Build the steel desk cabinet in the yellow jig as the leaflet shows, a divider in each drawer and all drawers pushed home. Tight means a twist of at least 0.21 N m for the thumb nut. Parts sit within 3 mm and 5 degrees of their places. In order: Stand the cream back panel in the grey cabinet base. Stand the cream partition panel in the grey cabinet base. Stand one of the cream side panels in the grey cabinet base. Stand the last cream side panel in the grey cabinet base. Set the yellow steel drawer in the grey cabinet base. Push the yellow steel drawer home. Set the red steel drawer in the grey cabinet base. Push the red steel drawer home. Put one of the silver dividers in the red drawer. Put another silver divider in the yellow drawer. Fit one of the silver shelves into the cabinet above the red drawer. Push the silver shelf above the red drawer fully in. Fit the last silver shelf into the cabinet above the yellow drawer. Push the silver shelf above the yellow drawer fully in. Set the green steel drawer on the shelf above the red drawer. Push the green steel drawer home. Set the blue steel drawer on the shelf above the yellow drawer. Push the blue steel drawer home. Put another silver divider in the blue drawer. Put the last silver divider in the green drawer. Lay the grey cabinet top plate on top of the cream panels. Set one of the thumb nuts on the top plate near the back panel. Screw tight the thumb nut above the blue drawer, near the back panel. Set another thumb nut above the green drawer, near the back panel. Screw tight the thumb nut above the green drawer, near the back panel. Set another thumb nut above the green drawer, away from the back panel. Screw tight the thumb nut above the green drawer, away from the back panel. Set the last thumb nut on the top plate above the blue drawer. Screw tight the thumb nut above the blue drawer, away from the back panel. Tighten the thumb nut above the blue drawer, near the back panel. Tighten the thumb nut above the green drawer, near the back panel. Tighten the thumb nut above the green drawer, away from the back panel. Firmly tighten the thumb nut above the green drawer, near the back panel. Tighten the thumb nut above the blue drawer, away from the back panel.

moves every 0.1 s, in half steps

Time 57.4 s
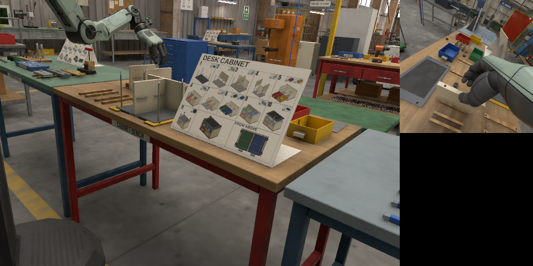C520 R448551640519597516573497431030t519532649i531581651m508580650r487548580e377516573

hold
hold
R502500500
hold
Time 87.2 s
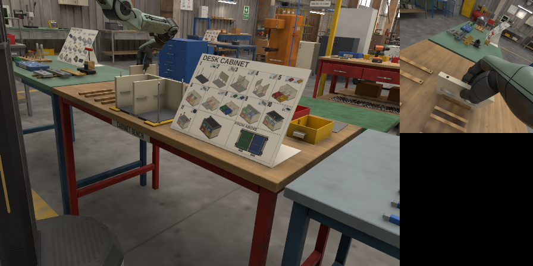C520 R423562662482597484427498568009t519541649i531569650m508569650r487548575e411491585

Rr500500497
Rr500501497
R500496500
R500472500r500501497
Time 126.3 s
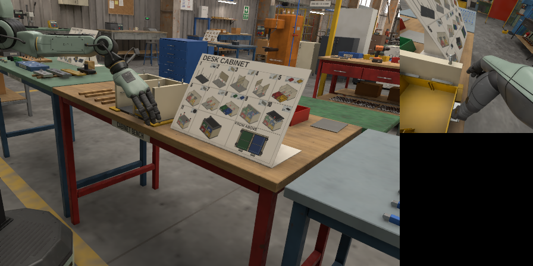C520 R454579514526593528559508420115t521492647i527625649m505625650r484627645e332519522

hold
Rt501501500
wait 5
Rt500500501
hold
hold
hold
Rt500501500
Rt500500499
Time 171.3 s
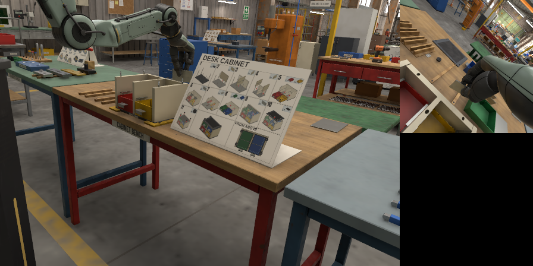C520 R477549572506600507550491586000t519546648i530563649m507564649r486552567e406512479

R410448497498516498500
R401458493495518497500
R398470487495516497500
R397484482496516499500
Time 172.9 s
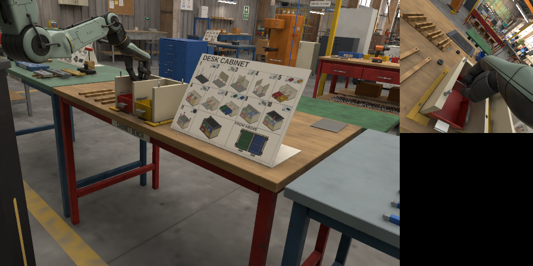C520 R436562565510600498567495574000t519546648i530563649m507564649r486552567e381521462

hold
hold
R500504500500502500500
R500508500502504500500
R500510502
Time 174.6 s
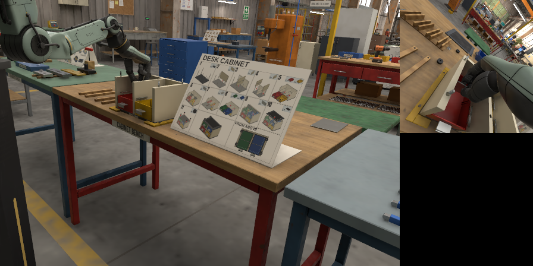C520 R436565565511599499569494572000t519546648i530563649m507564649r486552567e380521462

R500508498
R500508500t502512497i498493498m500495498
R498508500
R498504502502500502500
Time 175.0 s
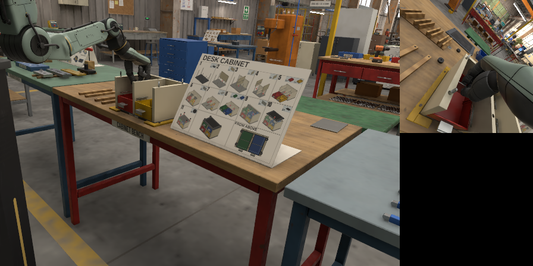C520 R436567565510599499569494572000t519547648i530564650m508565650r486552567e380521461

R498504502
R500504500503500504500
R500504498503500504500
R502504498503500504500
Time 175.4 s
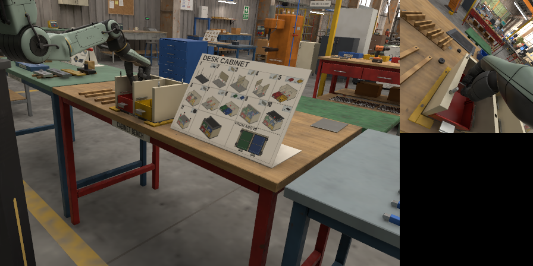C520 R436568565508600501569494572000t519547648i530564650m508565650r486552567e380521461

R504506497503500504500
R502508498503500504500
R502508500503500504500
R504508499505500503500
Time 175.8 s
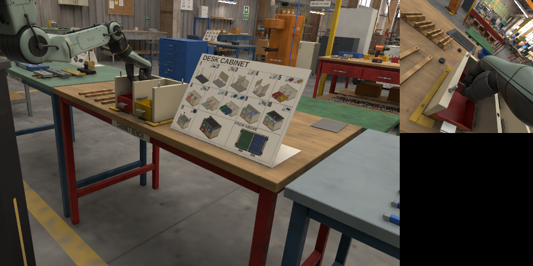C520 R437570565505600503569494572000t519547648i530564650m508565650r486552567e380521460

R502506498
hold
hold
hold
R500520500
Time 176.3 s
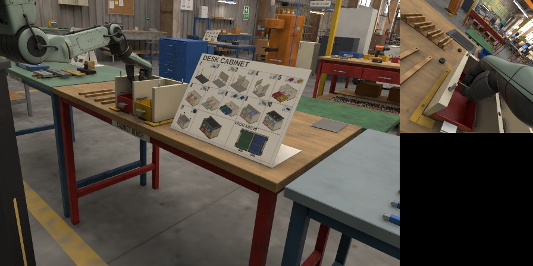C520 R437570565505600505569493572000t519547648i530564650m508565650r486552567e380521459

R502542500502500502500
R502544500504500501500
R500534498
R500518498
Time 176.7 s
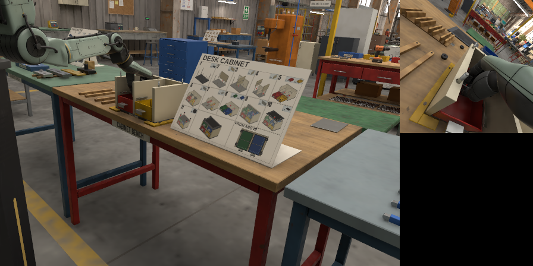C520 R437579565504600506569493572000t519547648i530563650m508565650r486552567e380521459

hold
hold
R500502500t501509497i499494498m500496498
Rt500503499i500498499m500498499
Rt500499500i500501500m500501500
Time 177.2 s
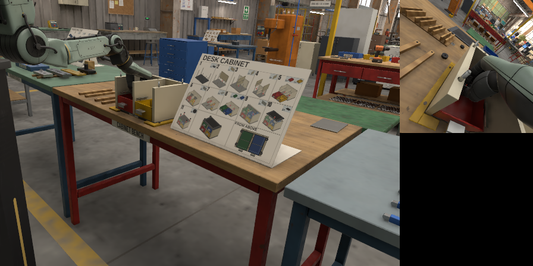C520 R437579565504600506569493572000t519546648i530564650m508565650r486552567e380521459

hold
Rt500499500i500501500m500501500
Ri500501500m500501500
Rt500497500i500503500m500503500
Rt500494500i500507500m500507500r500499503
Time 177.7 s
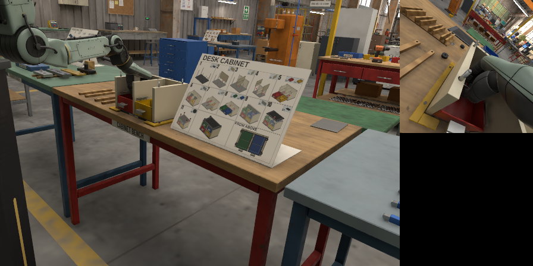C520 R437580565504600506569493572004t519544649i530566650m508567650r486552567e380521459

Ri500507500m500506500r500499506
Rt501497500i501505500r500499506
Rr500499507
Rr501499506
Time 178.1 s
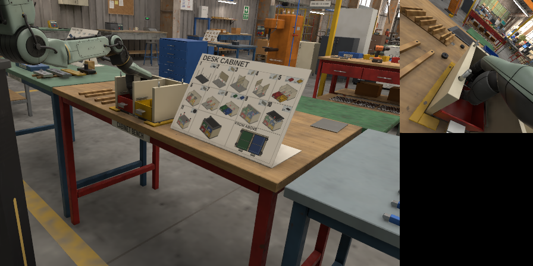C520 R437580565504600506569493572015t520539649i531573650m508573650r486550576e380521459

Rr501498505
hold
hold
R500476500
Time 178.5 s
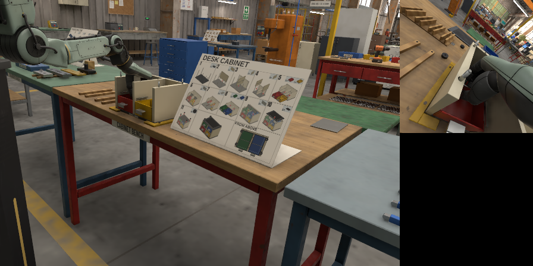C520 R437579565504600506569493572015t520539649i531573650m508573650r487548580e380521459

R500448500
R500426500
R500412500
R504402497
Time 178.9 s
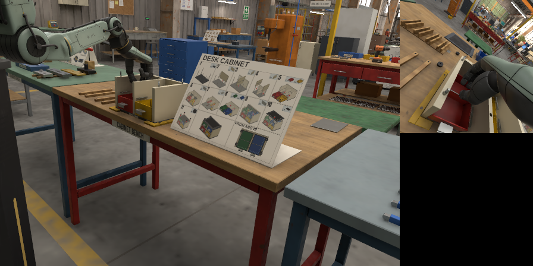C520 R437561564504600507569492572015t520539649i531573650m508573650r487548580e380521459

R510404490
R529430462
R552462431498502502500
R561482417498504502500
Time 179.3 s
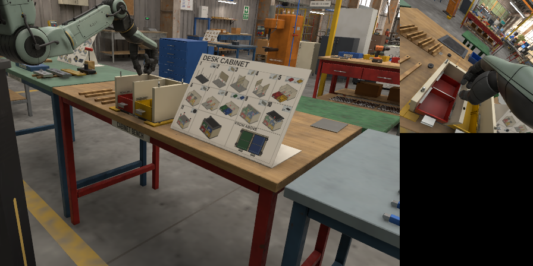C520 R445548554504600507570493571016t520539649i531573650m508573650r487548580e381521458

R563488414
R556492422498502498500
R547492436498504498500
R526496464
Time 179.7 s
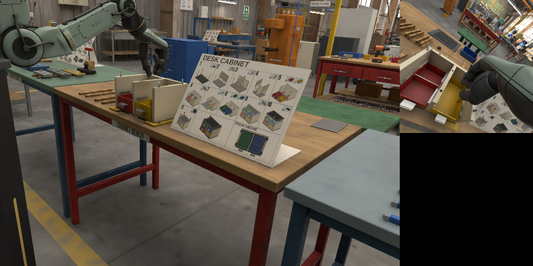C520 R456546538504600506571493570016t520539649i531573650m508573650r487548580e379522453

R508500488
hold
hold
hold
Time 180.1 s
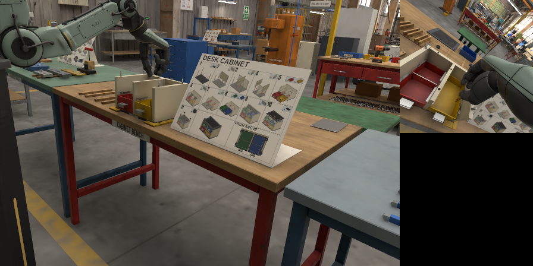C520 R456546537504600506571493570016t520539649i531573650m508573650r487548580e379522452

B504500500
B510500501
B517500503
R501502506 B524500504
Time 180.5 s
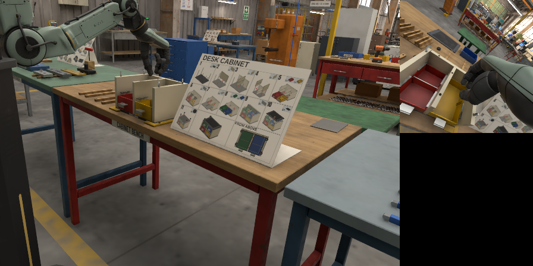C520 R456546543504600506571493570016t520539649i531573650m508573650r487548580e380522456

B531500505
B537500506
B542500506
B547500507
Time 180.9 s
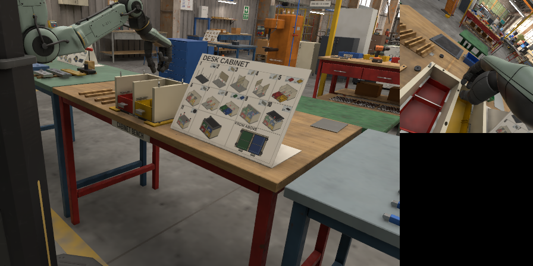C520 R457546562504600506570493571016t520539649i531573650m508573650r487548580e381522472

B552500508
B555501509
B558501510
B560501508
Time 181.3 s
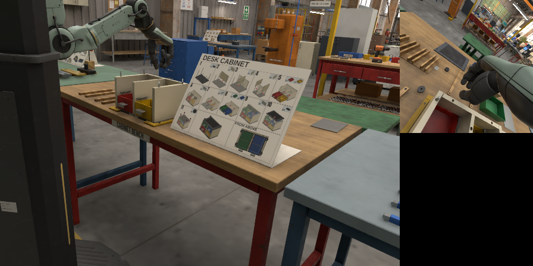C520 R456546589504600506568493573016t520539649i531573650m508573650r487548580e383522497

B562500508
B562500508
B562501510
B561501510
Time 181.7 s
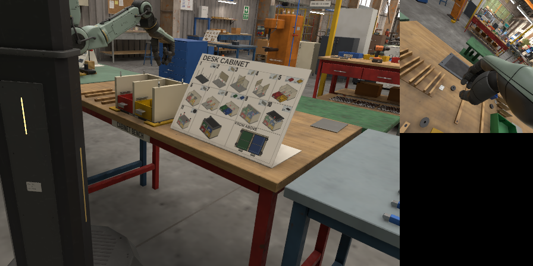C520 R454546620504600506565493575016t520539649i531573650m508573650r487548580e384522525

B559501508
B556500507
B553500507
B548500508
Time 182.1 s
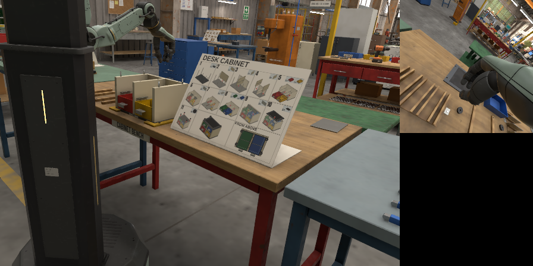C520 R452546646504600506564493577016t520539649i531573650m508573650r487548580e385522550

B543500508
B538500506
B532500505
B526500504
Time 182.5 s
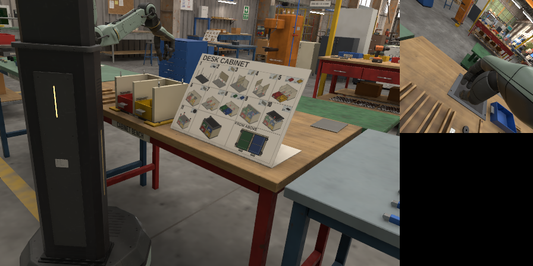C520 R451547663504600506562493578016t520539649i531573650m508573650r487548580e385522568

B519500503
B512500502
hold
hold
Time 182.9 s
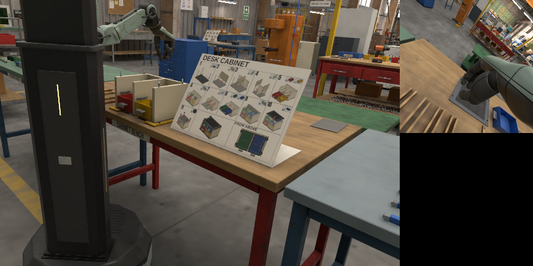C520 R450547668503600506562493578016t520539649i531573650m508573650r487548580e385522574

hold
hold
hold
hold
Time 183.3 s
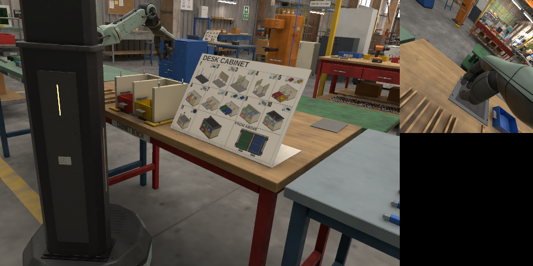C520 R450546668503600506562493578016t520539649i531573650m508573650r487548580e384522573

R500500500
hold
hold
hold
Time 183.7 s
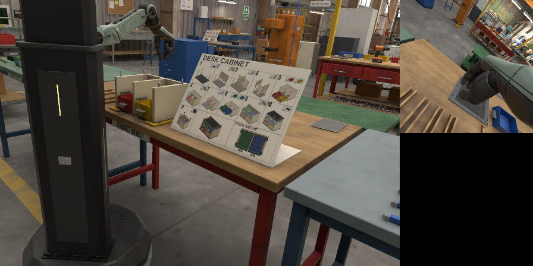C520 R450546667503600506562493578016t520539649i531573650m508573650r487548580e384522573

R524504479
R550506456498502500500
R567508438
R578510428498502500500
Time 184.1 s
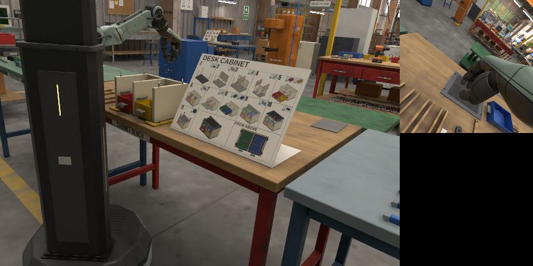C520 R462548657503600505563494578016t520539649i531573650m508573650r487548580e385522572

R583512423498502500500
R583512425498502500500
R583512425498504500500
R583512423
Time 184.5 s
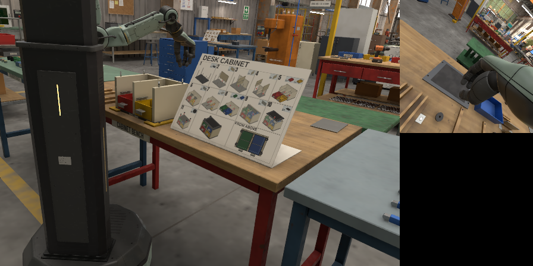C520 R480551639502600505564495576016t520539649i531573650m508573650r487548580e390522573

R582510421
R580512421498502498500
R581512423
R581512423498502500500
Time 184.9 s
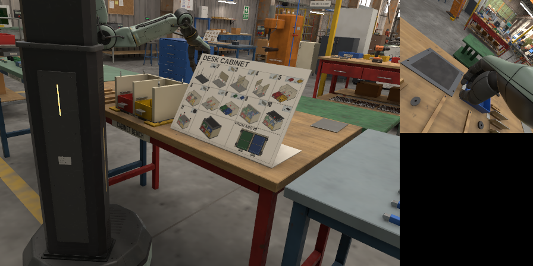C520 R499553622502600504565495576016t520539649i531573650m508573650r487548580e399520573

R580510421
R580512421498502498500
R580512419500504498500
R580512419
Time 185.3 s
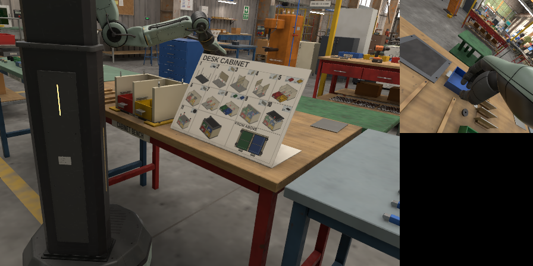C520 R517556603502600505566495575016t520539649i531573650m508573650r487548580e413517570

R580514421
R578514421498502498500
R578516420
R576520422500502498500
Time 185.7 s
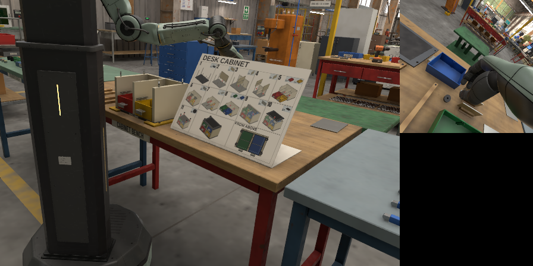C520 R534560585502600504567496574016t520539649i531573650m508573650r487548580e429509564

R568526430499502496500
R559530437499502496500
R542538455
R522544477500502498500
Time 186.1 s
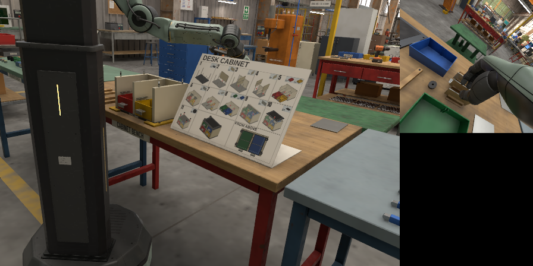C520 R546568573503600505567495574016t520539649i531573650m508573650r487548580e443500558

R507536493
hold
hold
hold
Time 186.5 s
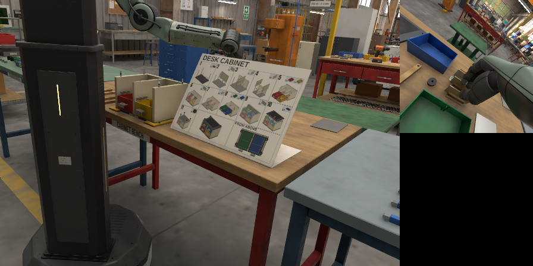C520 R546571573504600504568494573016t520539649i531573650m508573650r487548580e444499557

hold
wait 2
R500500500
R500500500
hold
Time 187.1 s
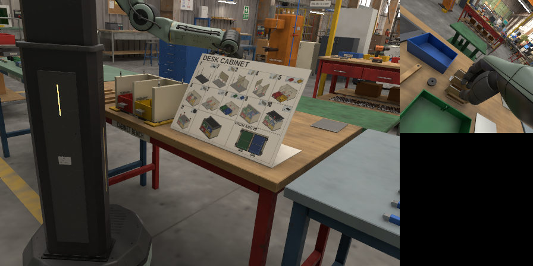C520 R546571573504600504568494573016t520539649i531573650m508573650r487548580e444499557

R500500502
hold
R500500500
R500506500
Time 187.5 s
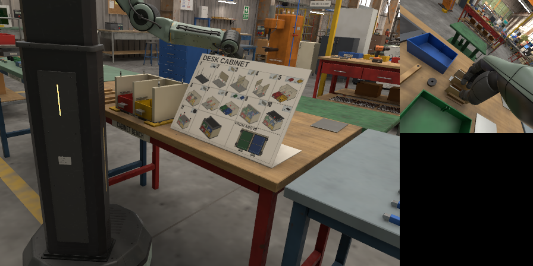C520 R547571573504600504568494573016t520539649i531573650m508573650r487548580e444499557

R500526500
R498544500
R500546500
R502536500
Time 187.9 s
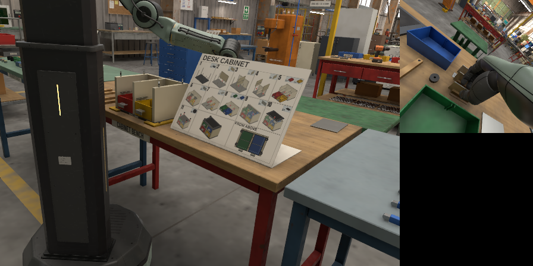C520 R547580573504600504568494573014t520539649i531573650m508570648r487548580e447496557

R498520498
Rm501505502
R501504504m501506502
Rt500502500i500498500m500501502
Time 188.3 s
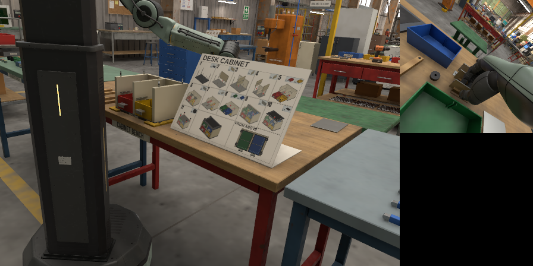C520 R546581572504600504568494573013t520539649i531573650m508569648r487548580e448496557

Rt500505500i500495500m500498501
Ri500495500m500497501
Rt500505500i500495500m500496501
Rt500504500i500495500m500496501
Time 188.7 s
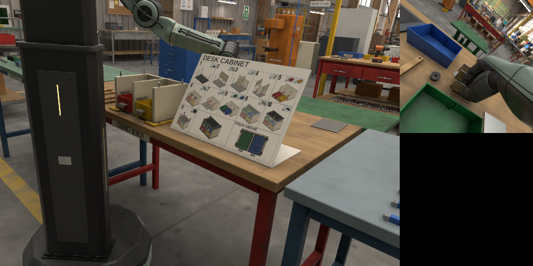C520 R547582573504600504568494573003t520544649i531567650m508565650r487548580e448496557

Rt500504500i500495500
Rt500502499i500499499m500498499
Rt500507497i499498498m500496497r500501498
Rt501512496i499496498m499494497r500500496
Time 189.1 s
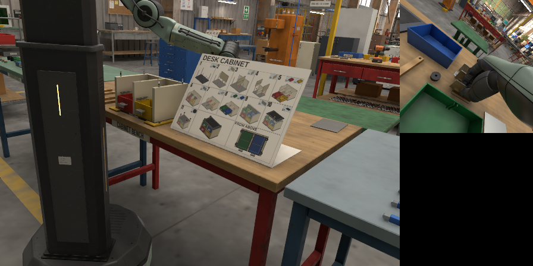C520 R546582573504600504568494573000t520546648i531565649m508564650r487549578e448495557

Rt501513495i499495498m499493496
Rr500500496
Rt501512496r500500497
Rr500500497
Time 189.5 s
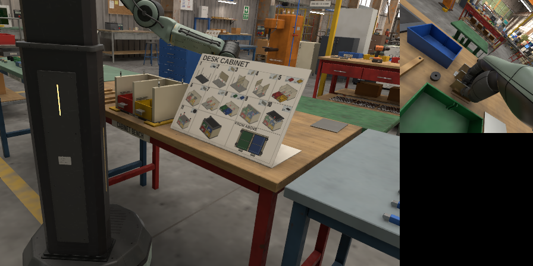C520 R546582573504600504568494573000t520546648i531564649m508564650r487548574e448495557

Rr500501497
hold
R500492500r500501497
R500468500
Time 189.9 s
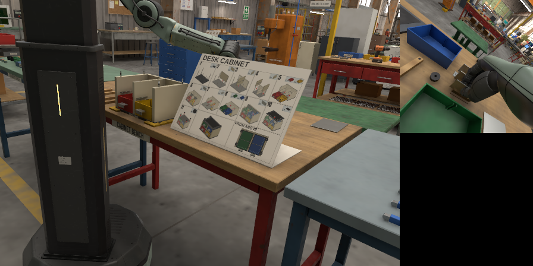C520 R547580573504600504568494573000t520546648i531564649m508564650r487550570e448496557

R496446501i499496499r499501497
R482444503
R471450506500502498500
R463456507i499495498r500501499
